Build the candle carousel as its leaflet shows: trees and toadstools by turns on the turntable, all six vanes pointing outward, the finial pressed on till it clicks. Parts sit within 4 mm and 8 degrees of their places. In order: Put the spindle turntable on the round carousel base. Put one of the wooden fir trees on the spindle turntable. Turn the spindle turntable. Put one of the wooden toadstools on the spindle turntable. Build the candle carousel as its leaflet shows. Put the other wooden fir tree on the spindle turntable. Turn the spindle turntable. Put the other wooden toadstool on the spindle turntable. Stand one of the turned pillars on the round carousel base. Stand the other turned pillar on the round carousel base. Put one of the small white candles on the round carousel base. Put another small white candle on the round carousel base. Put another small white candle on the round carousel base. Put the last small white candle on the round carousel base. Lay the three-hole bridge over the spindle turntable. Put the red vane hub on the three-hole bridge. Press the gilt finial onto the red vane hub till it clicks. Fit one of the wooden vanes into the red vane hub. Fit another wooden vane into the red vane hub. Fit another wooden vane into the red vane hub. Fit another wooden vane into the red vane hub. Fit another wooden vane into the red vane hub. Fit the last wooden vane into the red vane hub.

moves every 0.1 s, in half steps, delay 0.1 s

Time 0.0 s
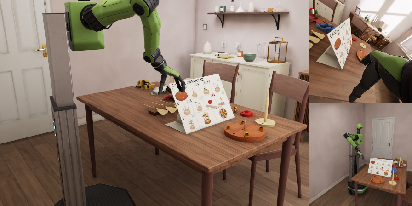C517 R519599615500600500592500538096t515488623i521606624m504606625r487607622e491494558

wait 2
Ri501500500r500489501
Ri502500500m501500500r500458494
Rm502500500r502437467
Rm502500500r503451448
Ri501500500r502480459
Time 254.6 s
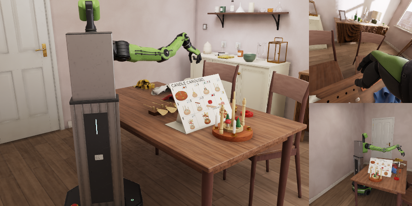C517 R578599827498595532599507486026t515526625i523567626m506567625r490540566e513574757

R491552493485496496500
R487564490483494494500
R482578486479492493500
R478588483477490491500
R477590479479490493500
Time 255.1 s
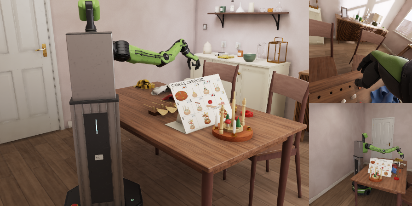C517 R575616824502599517600499491026t515526625i523567626m506567625r490540566e512586754

R477584479481492494500
R479572481483492496500
R481558482486494498500
R488542485490496499500
R492530489492498501500
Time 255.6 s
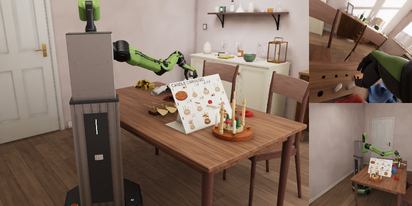C517 R570634819506600503600494498026t515526625i523567626m506567625r490540566e510595750

R495516495
hold
R498500500
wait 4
R502500502502500500500
R504502501
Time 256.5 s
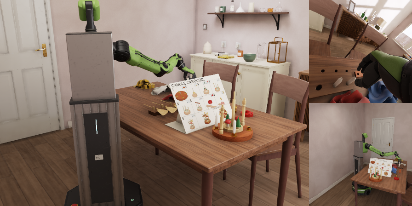C517 R569638817505600499600495499026t515526625i523567626m506567625r490540566e510597749

R500508500
R496512499
hold
hold
hold
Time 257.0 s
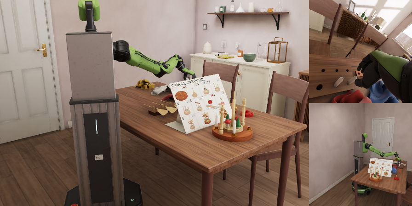C517 R569640817506600500600494499026t515526625i523567626m506567625r490540566e510598749

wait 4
R500500498498500500500
hold
hold
hold
R498514500500498500500
R498528500
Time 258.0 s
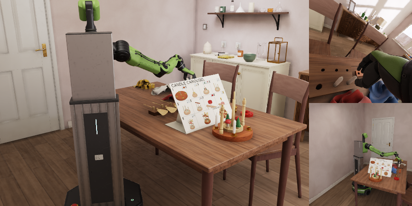C517 R569641817505600499600495500026t515526625i523567626m506567625r490540566e509598749

R500540500500496500500
R500540500
R500536500500496500500
R498526500
R498514500500498498500
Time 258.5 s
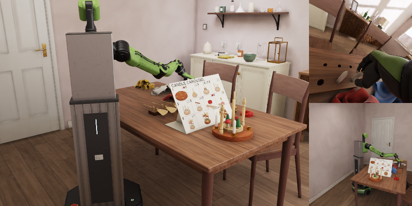C517 R569650817505600500600495503026t515526625i523567626m506567625r490540566e508600749

hold
hold
R500498500500500500500
Rt500505500i500494500m500496500
R502498502t500506500i500493500m500495500
R503500504i500493499m500495500
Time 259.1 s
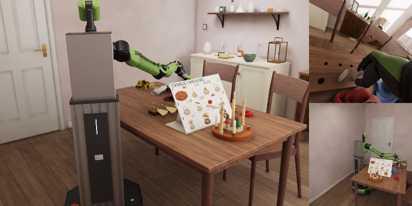C517 R569651817505600500600495504021t515528625i524564626m506565625r490540566e508601748

R502500502t500505500i500493499m500495500
R500500502500500500500t500505500i500494500m500495500
Rt500505500m500495500
Ri500495500m500495500
Rt500503499i500498499m500499499
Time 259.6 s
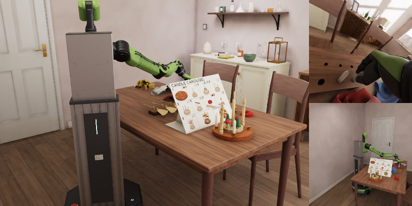C517 R569651817505600500600495504007t515534625i524556626m506558626r490540566e508600749

Rt501508497i499497498m500498498r500500499
Rt501513495i499496498m500496497r500500497
Rt501512496m500494497
Rt501510497r500500497
Ri498495498r500500497
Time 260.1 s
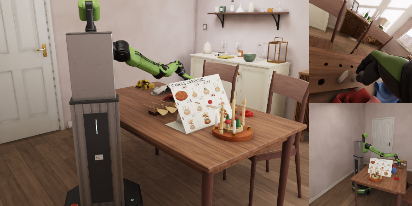C517 R569651817505600500600495504005t515537624i524554625m507559625r490540563e508600749

hold
R500498500r500500497
R500490500500502500500t501509498i499496499m499495498
R500478500500504500500t500507498i500497499r500501497
R502464500500504500500
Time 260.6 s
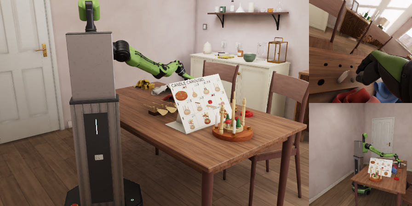C517 R569649817505600500600495502005t515536624i523554625m506559625r490540558e508600749

R508452499500504500500r500501499
R526444497r500502499
R543440492
R559436488500496500500
R565432485500492500500
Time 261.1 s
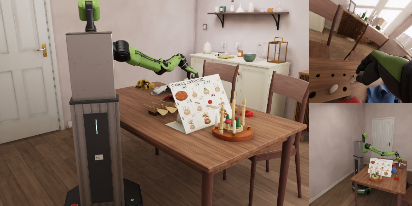C517 R578634816505600500600495502005t515536624i524554625m506558625r490543556e512591751

R564430483500488500500
R562432484500484500500
R554438483500484500500t500508497
R544448482500486498500
R534458483500490498500
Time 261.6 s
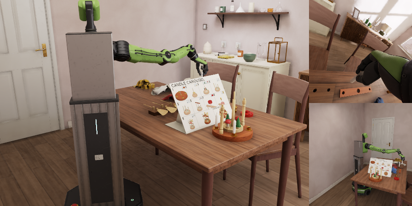C517 R592619812504600501599496513005t515536624i524554625m506558625r490543556e516578753

R524470487500492500500
R513484490500496500500t500509498i499497499
R504494497i499496499
hold
Rt501509497
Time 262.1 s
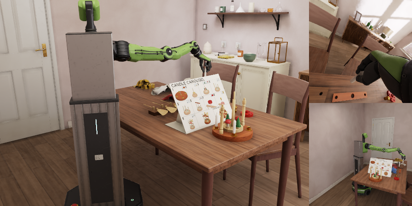C517 R596614810505600501598495518005t515536624i524554625m506559625r490543556e518572752

hold
Rt501510497i499496498m500494498
B499500497
B495500488
B489500474
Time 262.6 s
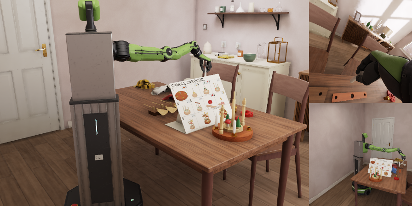C517 R597614809505600501598495517004t515536624i524554625m506558625r490543556e518572752

R503498494 B484501461
R505498491 B479501450
R503498494 B475501441
B472502433
R499496496 B470502426
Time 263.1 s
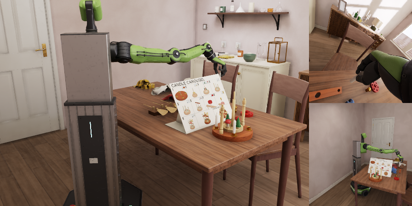C517 R618614764505600500600495500004t515536624i524554625m506558625r490543556e529572725

B468502425
R500498498 B468502425
B469502425
B471502429
B474502437
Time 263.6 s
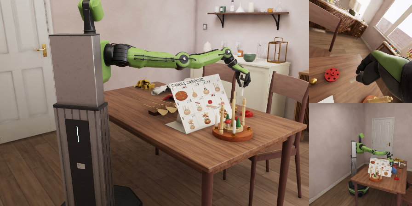C517 R635614678504600499595495470004t515536624i524554625m506558625r490543556e538572665

B478501447
R499500504 B482501458
R499500508 B487501469
R499500506 B493501482
R499500506
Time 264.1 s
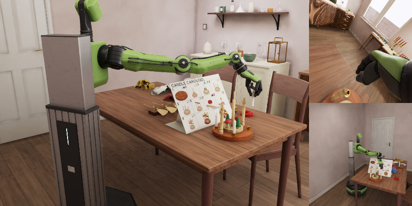C517 R633613639505600498590495457004t515536624i524554625m506558625r490543556e536572640

R499500508
hold
hold
hold
R501484504500498500500 B500500500
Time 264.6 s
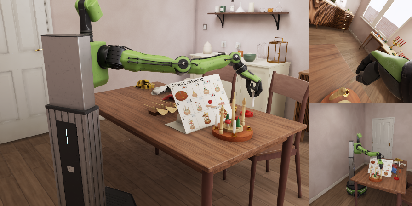C517 R633614639504600498590495457004t515536624i524554625m506558625r490543556e535572639

R499468510500494500500
R496452519500492500500
R489446526500494500500
R478448545498498500500
R464462561498504502500
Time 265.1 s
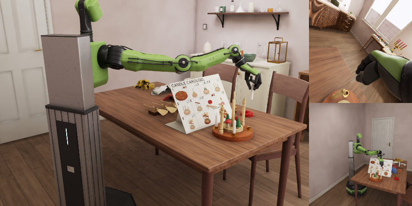C517 R632603644504600498592495461004t515536624i524554625m506558625r490543556e536571639

R453490571498510502500t500510497m500493497
R444522566500518502500
R446554550500522502500
R454576530500524502500
R462590515498524502500
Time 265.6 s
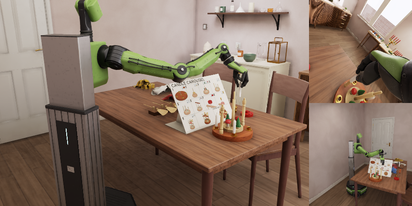C517 R618610660503600496585495447004t515536624i524554625m507558625r490543556e532585641

R468594504500524500500
R473588496500522500500
R477578491500520502500
R483566490500514502500
R487556492500510502500
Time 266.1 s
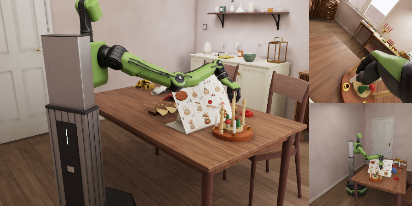C517 R611632659502600495573496432004t515536624i524554625m507558625r490543556e528596640

R491542493
R496530497500502500500
R498516498
hold
hold
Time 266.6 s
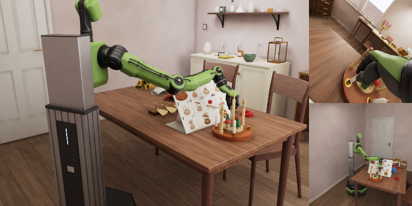C517 R610639658501600495571496430004t515536624i524554625m507558625r490543556e527598640

R498498500500500500500
hold
R500500500
hold
hold
Ri499497499m499493496
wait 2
R500500502
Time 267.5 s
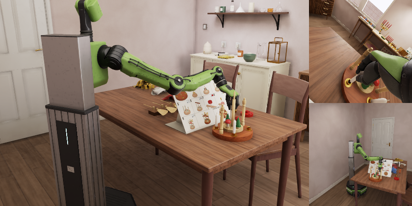C517 R610639658501600495571496430004t515536624i524554625m506558625r490543556e527598640

hold
hold
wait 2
R500504500500498498500
R500508502498496498500
R500508502498496500500
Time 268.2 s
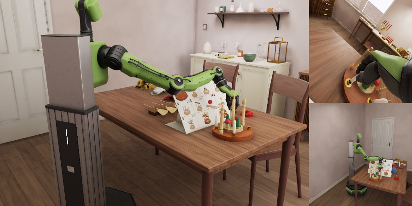C517 R610640658502600495572495431004t515536624i524554625m506558625r490543556e527599639

R500506500500496500500
R500506500
R500508500
R500508500
R500508500
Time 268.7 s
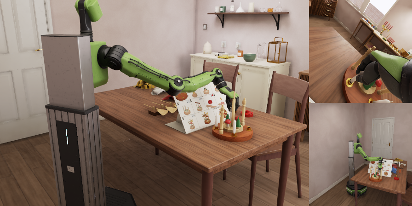C517 R610641658502600494574495432004t515536624i524554625m506558625r490543556e526599639

R498508500
R498508500500498500500
R500508500
R500510500
R500510500
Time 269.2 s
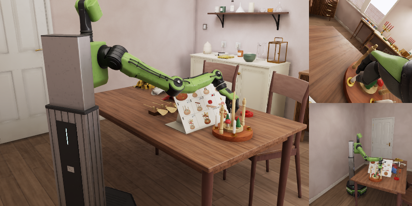C517 R610644658502600494574495433004t515536624i524554625m506558625r490543556e526600639

R500510500500498500500
R498510500
R498508500
hold
hold
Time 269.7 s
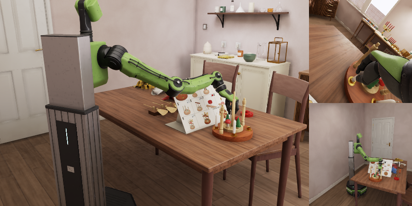C517 R610646658502600495575495434004t515536624i524554625m506558624r490543556e526601640

Rt499505498i499498499m500497499
Rt500499500i500501500m500499500
Rt500498500i500502500m500501500
Rt500498500i500503500m500503500
Rt500497500i500504500m500504500
Rt500493500i500510500m500508500r500499502
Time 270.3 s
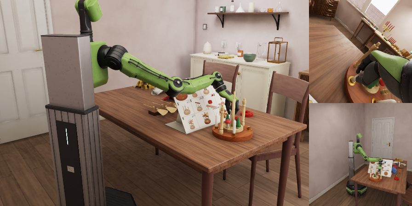C517 R610646658502600495575495434009t515534624i524556625m506560625r490543556e526601640

Rt500493500i500510500r500499505
Rm500504501r500499505
Rr500499506
Rr500499505
hold
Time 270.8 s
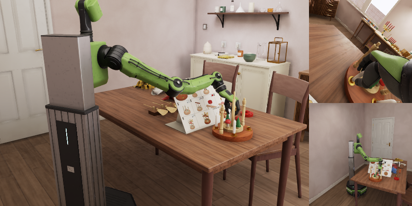C517 R610646658502600495575495434025t515526624i524567625m506568625r490541562e526601640

hold
R500488500
R500474500500502500500
R500456500500504500500
R500442500500504500500r500500501
